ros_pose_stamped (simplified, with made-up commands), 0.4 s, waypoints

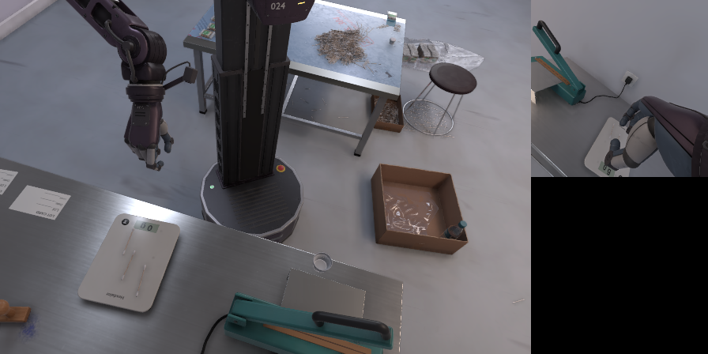R 418 -381 1125, 11 17 -98, 85 -53 0, 13, tips 14 22 91, 14 58 92, 5 37 62, -9 34 56, -18 33 50. Camera 859 -388 1650, -52 27 -81, 36 93 8
pose: {position: {x: 0.4178, y: -0.3809, z: 1.1254}, orientation: {x: -0.870, y: -0.482, z: -0.089, w: 0.048}}
gripper: {position: 0.0134}
thumb: {thumb_x: 0.0143, thumb_y: 0.0215, thumb_z: 0.0906}
index: {index_x: 0.0141, index_y: 0.0583, index_z: 0.0916}
middle: {middle_x: 0.0047, middle_y: 0.0368, middle_z: 0.0620}
ring: {ring_x: -0.0086, ring_y: 0.0336, ring_z: 0.0561}
little: {little_x: -0.0176, little_y: 0.0332, little_z: 0.0503}

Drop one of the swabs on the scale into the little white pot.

pose: {position: {x: 0.4091, y: -0.4282, z: 1.0562}, orientation: {x: -0.931, y: -0.342, z: -0.122, w: 0.044}}
gripper: {position: 0.0098}
thumb: {thumb_x: 0.0143, thumb_y: 0.0248, thumb_z: 0.0894}
index: {index_x: 0.0149, index_y: 0.0528, index_z: 0.0901}
middle: {middle_x: 0.0047, middle_y: 0.0369, middle_z: 0.0619}
ring: {ring_x: -0.0086, ring_y: 0.0336, ring_z: 0.0549}
little: {little_x: -0.0176, little_y: 0.0322, little_z: 0.0503}
